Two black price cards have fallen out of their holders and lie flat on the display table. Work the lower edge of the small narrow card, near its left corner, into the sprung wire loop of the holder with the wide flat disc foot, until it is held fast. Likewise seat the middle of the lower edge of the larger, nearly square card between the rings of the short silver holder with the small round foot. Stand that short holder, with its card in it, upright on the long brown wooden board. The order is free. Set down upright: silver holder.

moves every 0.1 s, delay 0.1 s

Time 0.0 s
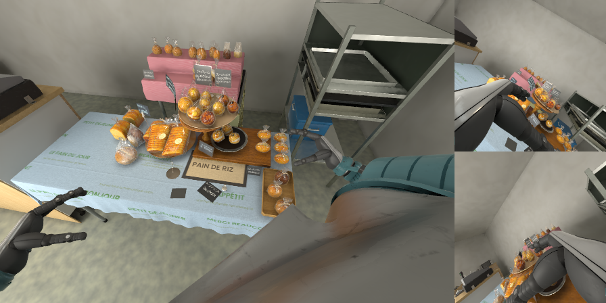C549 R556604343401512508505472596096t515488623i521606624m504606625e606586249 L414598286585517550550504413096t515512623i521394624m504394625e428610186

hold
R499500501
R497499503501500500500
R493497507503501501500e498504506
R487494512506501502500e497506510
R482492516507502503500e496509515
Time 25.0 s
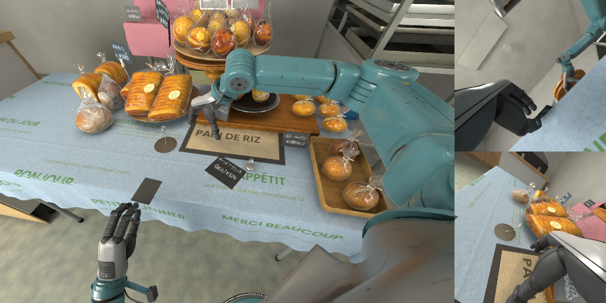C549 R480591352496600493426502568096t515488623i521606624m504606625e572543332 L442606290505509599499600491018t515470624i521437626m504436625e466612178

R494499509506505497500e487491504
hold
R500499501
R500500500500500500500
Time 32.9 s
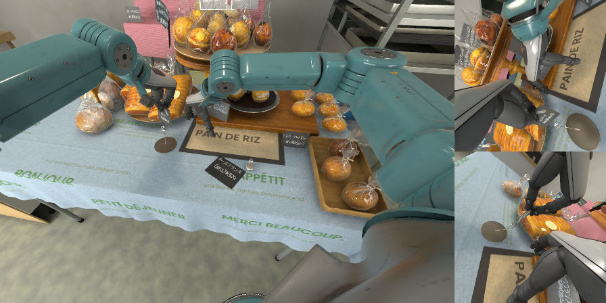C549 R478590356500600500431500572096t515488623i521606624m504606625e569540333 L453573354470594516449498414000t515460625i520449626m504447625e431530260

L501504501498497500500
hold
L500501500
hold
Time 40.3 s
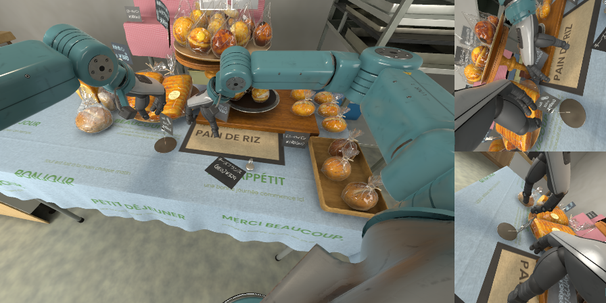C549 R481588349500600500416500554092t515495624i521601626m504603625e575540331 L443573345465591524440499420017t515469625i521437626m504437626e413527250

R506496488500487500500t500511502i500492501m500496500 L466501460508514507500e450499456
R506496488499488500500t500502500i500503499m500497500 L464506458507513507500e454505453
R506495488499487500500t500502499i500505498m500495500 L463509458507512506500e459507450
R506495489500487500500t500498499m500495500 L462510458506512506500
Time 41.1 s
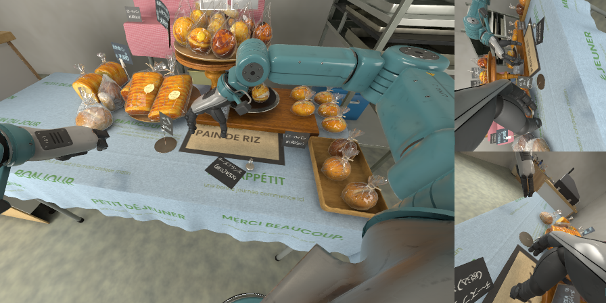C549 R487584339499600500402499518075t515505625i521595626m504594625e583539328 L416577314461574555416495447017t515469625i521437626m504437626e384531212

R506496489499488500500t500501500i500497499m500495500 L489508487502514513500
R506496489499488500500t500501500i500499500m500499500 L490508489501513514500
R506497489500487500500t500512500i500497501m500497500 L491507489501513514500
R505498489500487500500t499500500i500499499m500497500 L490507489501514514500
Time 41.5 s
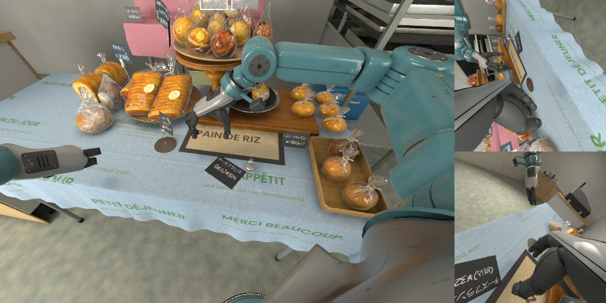C549 R489583335499600500400499503070t515507625i521594626m504590625e584539327 L412580310459566563410480462017t515469625i521437626m504437626e382532208

R505499491500487500500t500496500i500495499 L490507489502514514500e498497489
R505500492500487500500t500501500i500501500m500498500 L490508489502513514500
R505501492499487500500t500497500i500497500m500499500 L491508489501513514500
R504502492499487500500 L490508489501513513500
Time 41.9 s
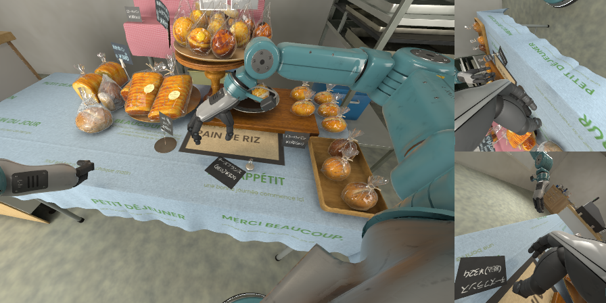C549 R491582331499600499402499481065t515510625i521591626m504587625e585539327 L407583305460554574410460481017t515469625i521437626m504437626e381532202

R504502493500487500500 L490507489501514513500
R504502492500487500500e498498501 L490507488502514514500
R504502492500487500500 L490508489502513514500
R504502493500488500500 L490508489501513514500
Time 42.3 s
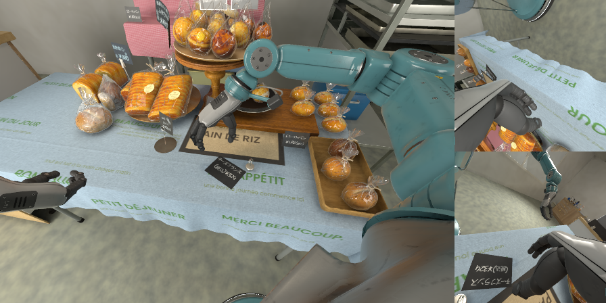C549 R493583328499600499407499463067t515506625i521588626m504587625e585539327 L403586301466545583418444497017t515469625i521437626m504437626e380533196

R504502493500488500500 L489507489501513514500
R504502492500487500500 L489507489502514514500
R504503492500487500500 L489508489502514514500
R504502492500487500500 L490508490501514514500
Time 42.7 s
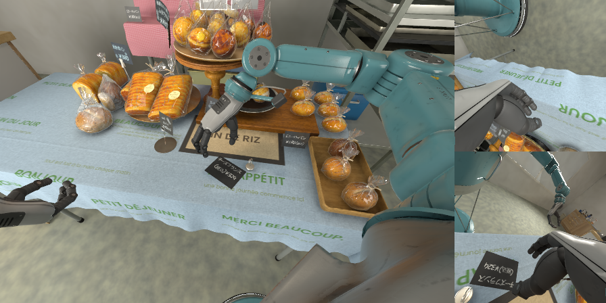C549 R495584324499600499416499446067t515506625i521588626m504587625e584540328 L399589296475537590431428511017t515469625i521437626m504437626e380534191

R504502492500487500500 L491507491501513514500
R504502492500487500500 L493506494502513514500
R504502493500487500500 L496506497502513514500e500499497
R504502492500487500500 L498506499502514514500e500498500
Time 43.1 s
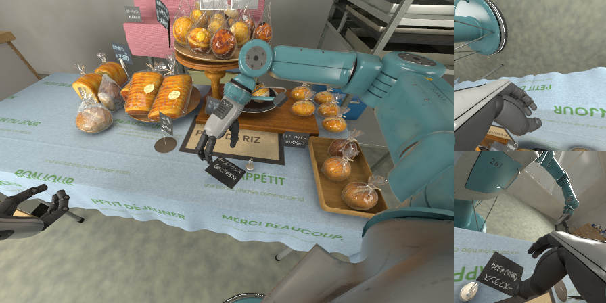C549 R497585321499600499427498431067t515506625i521588626m504587625e582541328 L397591294486531594451416520017t515469625i521437626m504437626e380535188

R504502493500488500500 L498505500502514514500
R503502494500491500500 L498506499501513513500
R502501496500494500500 L499506500501513513500
L499505500502513514500
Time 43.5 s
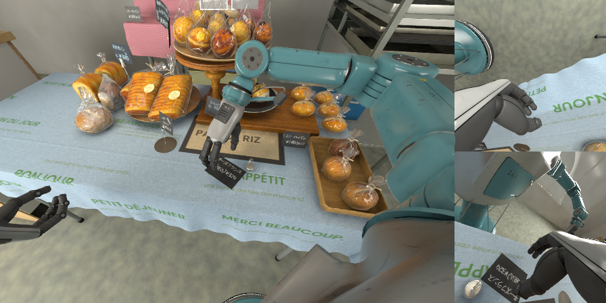C549 R498585319499600499438498422067t515506625i521588626m504587625e580542329 L397593294499527596473407526017t515469625i521437626m504437626e380535188

L498505500502513514500
L498505500502513514500
L499505500501513513500
L499504500501510510500
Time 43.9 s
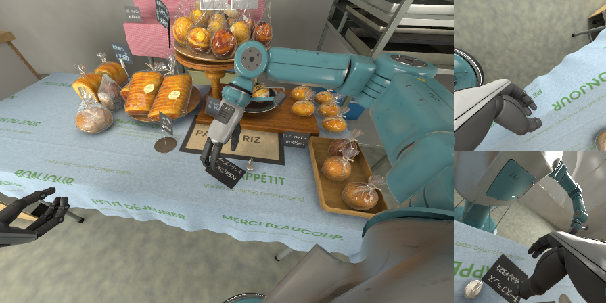C549 R498585318499600499438498421067t515506625i521588626m504587625e580542329 L397595294513526596497404527017t515469625i521437626m504437626e380535189

L499502500501506507500
L499501500501503503500
L500501500
hold
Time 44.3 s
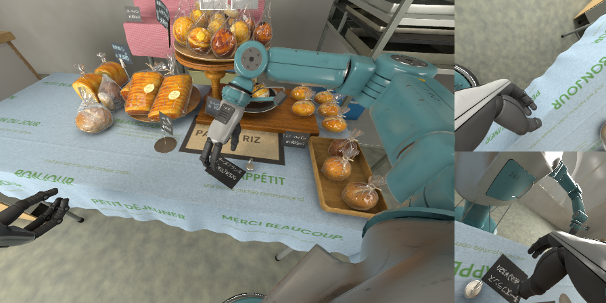C549 R498585318499600499438498422067t515506625i521588626m504587625e580542329 L397596294517526595505403525017t515469625i521437626m504437626e380535189

hold
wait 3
R501509500
R501518500
R502527500
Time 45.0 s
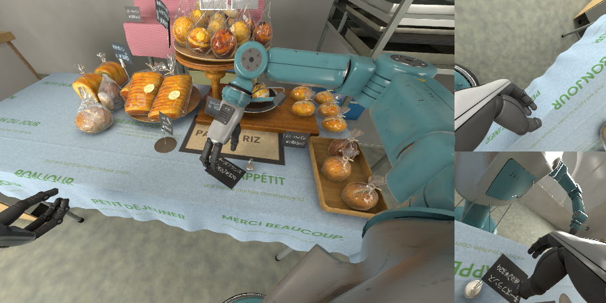C549 R498588318499600499438498422067t515506625i521588626m504587625e581543329 L397596294517526595505403525017t515469625i521437626m504437626e380535189

R501530500500500499500e500507499
R501526499e499505500
R500517499
R500509500
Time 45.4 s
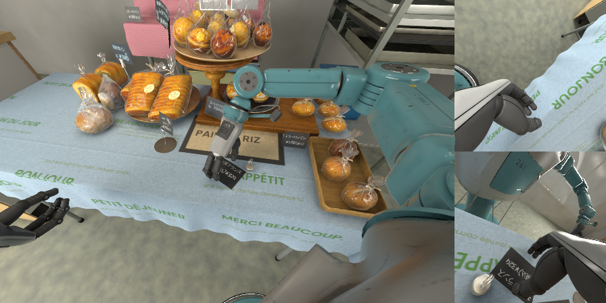C549 R499599318500600499438499422067t515506625i521588626m504587625e580546329 L397596294517526595505403525017t515469625i521437626m504437626e380536189

hold
hold
R500500500
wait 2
R500501500
hold
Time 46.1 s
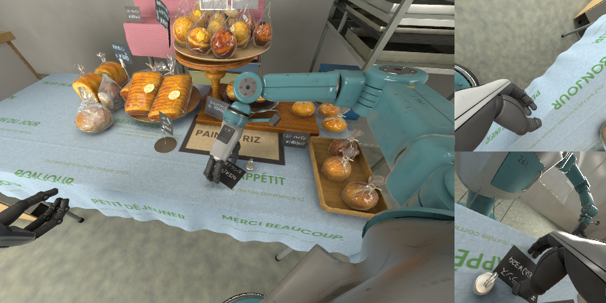C549 R499600318500600499438499422067t515506625i521588626m504587625e581546329 L397596294517526595505403525017t515469625i521437626m504437626e380535189

R500501500
hold
R500501500
hold
R500501500
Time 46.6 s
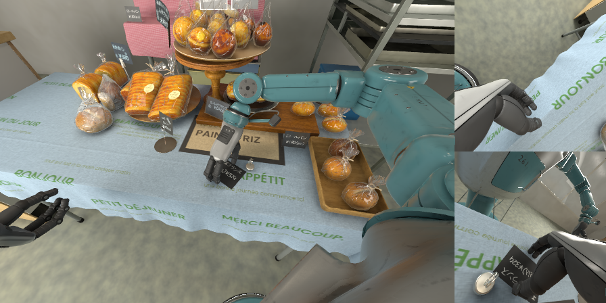C549 R499601318500600499438499421067t515506625i521588626m504587625e581547329 L397596294517526595505403525017t515469625i521437626m504437626e380535189

Rt500503500i500496500m500495500
hold
Rm500495500
Rt500503500i500496500m500495500
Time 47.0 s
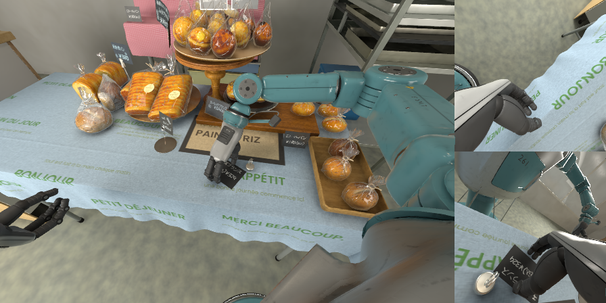C549 R499601318500600499438499422060t515509625i521584626m504582625e580547329 L397596294517526595505403525017t515469625i521437626m504437626e380535189

Ri501496500m500495500
Rt500503500i501496500m500495500
Rt500503500i500495500m500495500
Rt500504500i500495500m500495500
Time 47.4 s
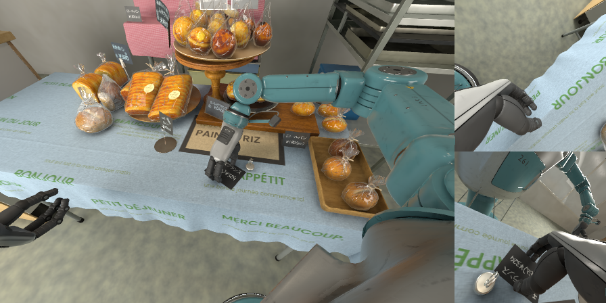C549 R499601318500600499438499422051t515512625i521579626m504576625e580547329 L397596294517526595505403525017t515469625i521437626m504437626e380535189

Rt500504500i500495500m500495500
Rt500504500i500494500m500495500
Rt500505500i500494500m500495500
Rt500505500i500494500m500495500
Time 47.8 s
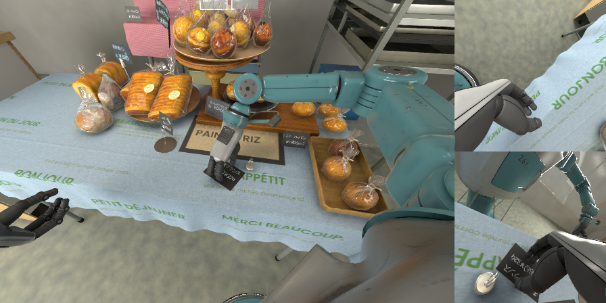C549 R499601318500600499438499422040t515516625i521572626m504570625e580547329 L397596294517526595505403525017t515469625i521437626m504437626e380535189

R500501500t500501500i500494500m500495500
Ri500494500m500495500
Ri500494500m500495500
Ri500494500m500495500
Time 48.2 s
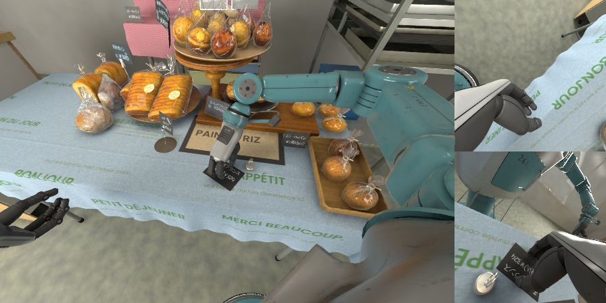C549 R499601318500600499438499422031t515518625i521565626m504564625e580547329 L397596294517526595505403525017t515469625i521437626m504437626e380535189

Ri500494500m500495500
Ri500493500m500495500
Ri500493500m500495500
Ri500492499m500495500
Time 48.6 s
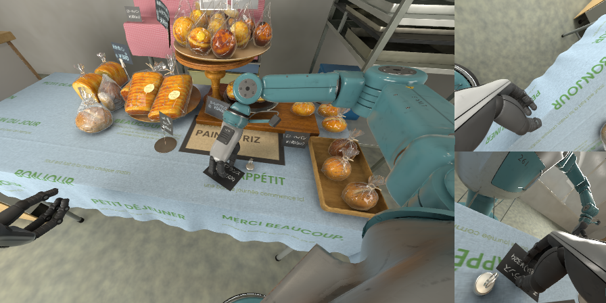C549 R499601318500600499438499422025t515517625i521558626m504557626e580547329 L397596294517526595504403525017t515469625i521437626m504437626e380535189

Ri500493499m500495500
Rm500495500
R500502500t500507499m500500499
Rm500500499
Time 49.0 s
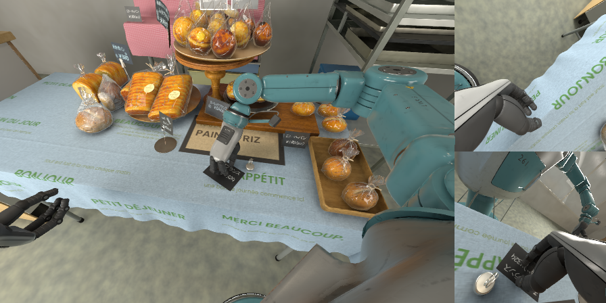C549 R499601318500600499438499422019t515518625i521551625m504552626e580547329 L397596294517526595505403525017t515469625i521437626m504437626e380535189

Rt500507500i500499500
R500501500
Rt500503500i500498499m500499500
Rt500503499m500498500
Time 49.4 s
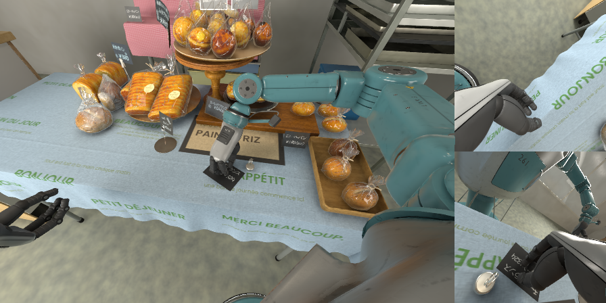C549 R499601318500600499438499422010t515526624i521549625m504552625e580547329 L397596294517526595505403525017t515469625i521437626m504437626e380535189

Rt500503500i500499500
hold
Rm500499500
Rt500502500
Rt500502500
Rm500499500
hold
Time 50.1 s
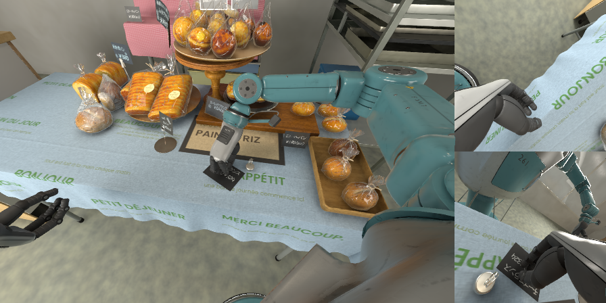C549 R499601318500600499438499422005t515529624i521549625m505550625e580547329 L397596294517526595505403525017t515469625i521437626m504437626e380535189

Rt500501500
Rt500501500
hold
Rt500501500
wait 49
R500497500t500503499i499498499m500499500
R500494500t501509498i499495498m500498499
R499492498500499501500t501506498i500501499m500502499
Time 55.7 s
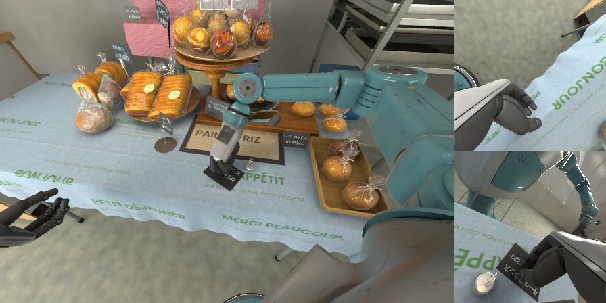C549 R499600318500600499438499422000t515534623i520546624m505549625e581546329 L397596294517526595504403525017t515469625i521437626m504437626e380535189

R498494497499498501500t500503500i500507501m500506500
R497497496t500494501i501515502m500515501
R496499496t499498501i500510501m500509501
Rt500493501i500512500m500510501
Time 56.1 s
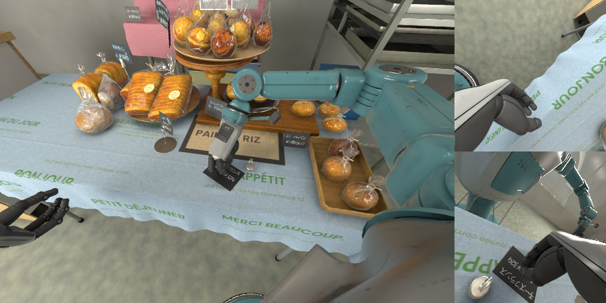C549 R497598317499600498439498420012t515533624i521558626m504560625e580546329 L397596294517526595505403525017t515469625i521437626m504437626e380535189

Rt500490501i500513500m500511501
Rt500485500i500516500m500515500
Rt500483500i500517500m500517500
Rt500482500i500517500m500517500
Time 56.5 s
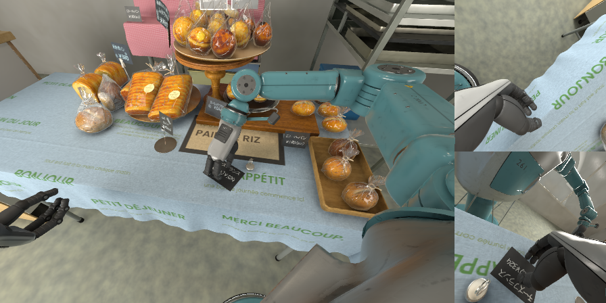C549 R497598317499600498439498420042t515519624i521576625m504576625e579546329 L397596294517526595505403525017t515469625i521437626m504437626e380535189

hold
hold
hold
hold
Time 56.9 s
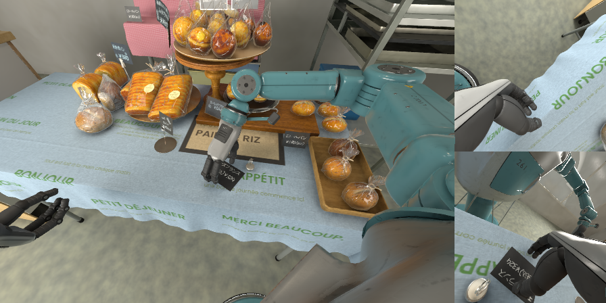C549 R497598317499600498439498420066t515506624i521587625m504587625e580546329 L397596294517526595505403525017t515469625i521437626m504437626e380535189

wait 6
R500503500
R500507500501500500500
R500507500
hold
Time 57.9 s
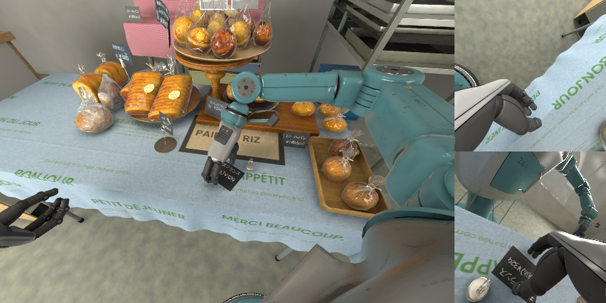C549 R497600317499600499439498420066t515506624i521587625m504587625e580547329 L397596294517526595505403525017t515469625i521437626m504437626e380535189

hold
R500501500
R500503500
R500503500
R500503500
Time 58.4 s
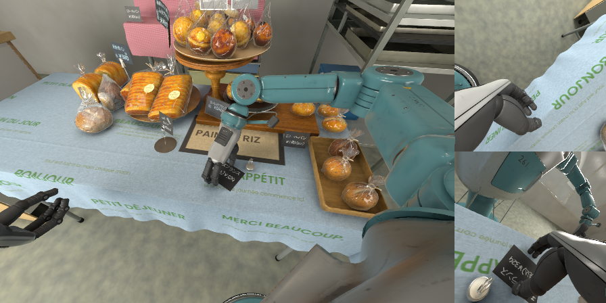C549 R497601317499600499439498420066t515506624i521587625m504587625e579547329 L397596294517526595505403525017t515469625i521437626m504437626e380535189

hold
R500503500
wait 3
R501503501t500506500i500495500m500495500
R501504501
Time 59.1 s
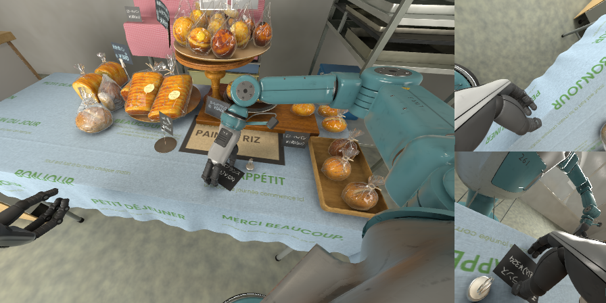C549 R497601317499600499439499420067t515506624i521587625m504587625e579547329 L397596294517526595504403525017t515469625i521437626m504437626e380535189

Ri500495500m500495500
Ri500495500m500495500
Rt500506500i500495500m500495500
Ri500495500m500495500
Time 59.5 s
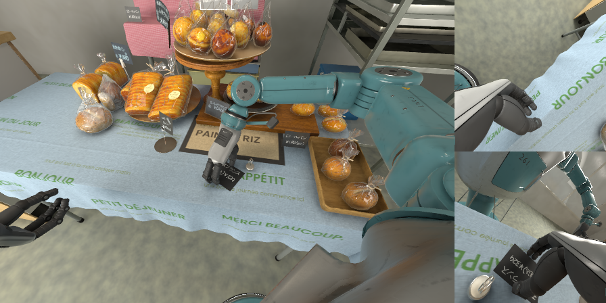C549 R497601317499600499439499420059t516507624i521581625m504581625e579547329 L397596294517526595505403525017t515469625i521437626m504437626e380535189

Ri500495500m500495500
Rt500506500i500495500m499500500
Rt500501500i500495500m500501500
Rt500502500i500499500m500499500
Rt500503500i500498500
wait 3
R495504499
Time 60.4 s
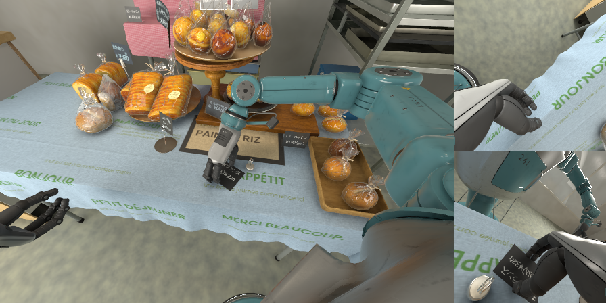C549 R497601317499600499439499420055t516508624i521576626m504579626e579547329 L397596294517526595505403525017t515469625i521437626m504437626e380535189

R485504498
R477503498500502500500
R474503498500505500500
R475503498500510500500
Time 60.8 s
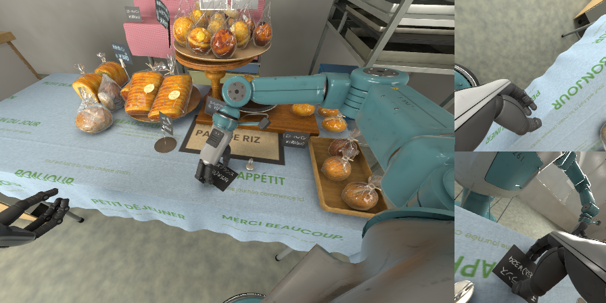C549 R490601316499600499437499422055t516507624i521575626m504578625e573548331 L397596294517526595505403525017t515469625i521437626m504437626e380535189

R475503498500515500500
R476503498500518501500
R476503497501519501500
R477503497500519500500
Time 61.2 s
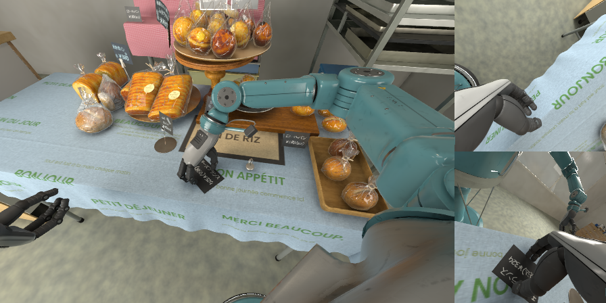C549 R480601315499600500421499439054t516507624i521575626m504578625e568549332 L397596294517526595505403525017t515469625i521437626m504437626e380535189

R477503497500519500500
R478503498500520500500
R479504498500520500500
R480504498500520500500
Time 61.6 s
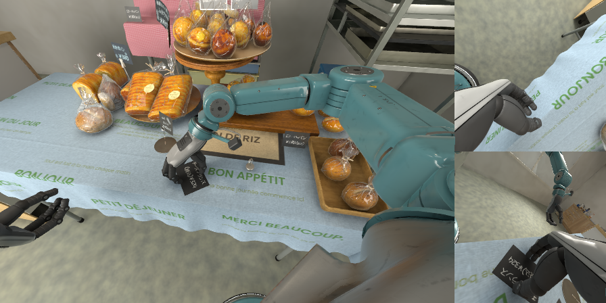C549 R471601314499600499407499463054t515507624i521574625m504578625e563548333 L397596294517526595505403525017t515469625i521437626m504437626e380535189

R480504498500520500500
R480504498501519500500
R481504498501519500500
R482505498500520500500
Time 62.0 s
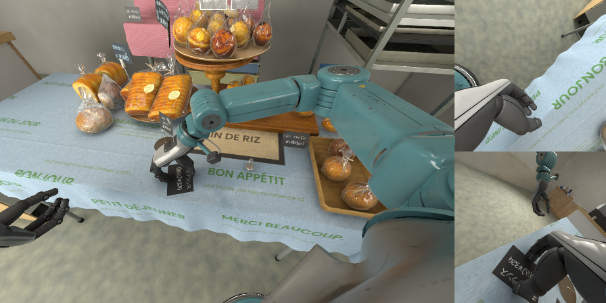C549 R463601313499600500401499490053t515507624i521574625m504578625e557549333 L397596294517526595505403525017t515469625i521437626m504437626e380535189

R483505498500520500500
R483505498500520500500
R483505498500520500500
R484506498500520500500
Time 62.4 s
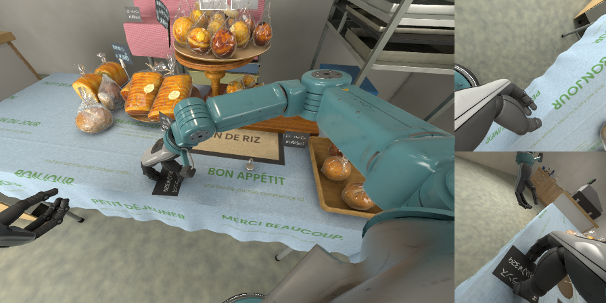C549 R456601312499600500402499518053t514507624i521573625m504578625e549551333 L397596294517526595505403525017t515469625i521437626m504437626e380535189

R485506497500520500500
R485506497500520500500
R486506498500519500500
R487506498500519500500
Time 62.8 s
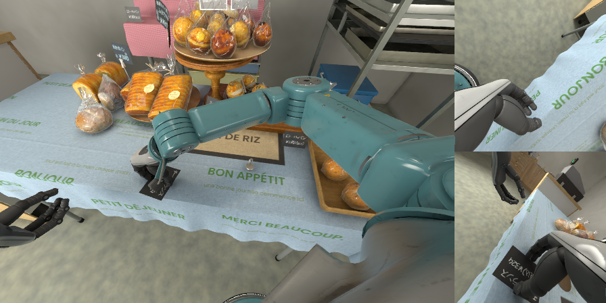C549 R450601311499600500410499544053t513507624i521573625m504578625e539554331 L397596294517526595505403525017t515469625i521437626m504437626e380535189

R487506498500520500500
R487507498500520500500
R488507498501520500500
R490507500500520500500
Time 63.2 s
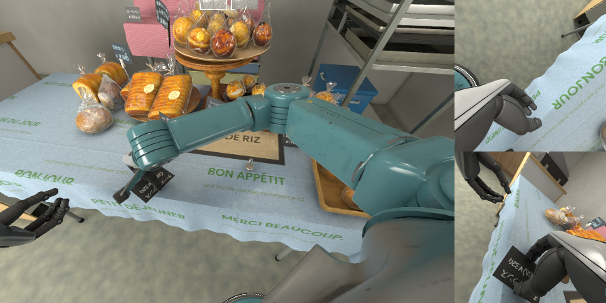C549 R445601311499600501423499564053t513507624i521573625m504577625e531556329 L397596294517526595505403525017t515469625i521437626m504437626e380535189

R491507503500520500500t503505501i500502500m500499500
R492507505500520500500i500501500
R492507507501520499500
R492507507501520500500
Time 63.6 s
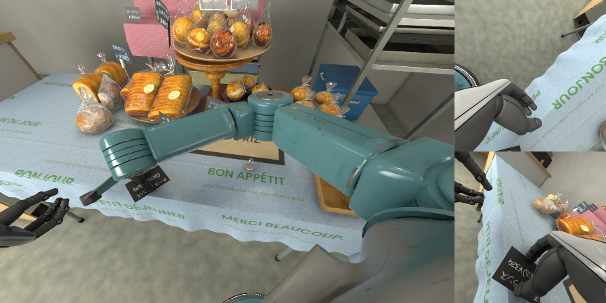C549 R442601312499600501444499583054t511506624i521573625m504576625e522558325 L397596294517526595505403525017t515469625i521437626m504437626e380535189

R493508506501520500500
R494508506501520500500
R495508505501521500500
R495508505501521500500
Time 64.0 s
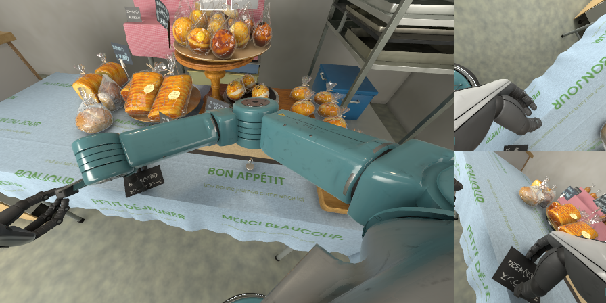C549 R439601314500600501472499596053t511506624i521572625m504576625e513560319 L397596294517526595505403525017t515469625i521437626m504437626e380535189

R496508504501520500500
R496508501501520500500
R495508496501520500500
R494508490501516500500
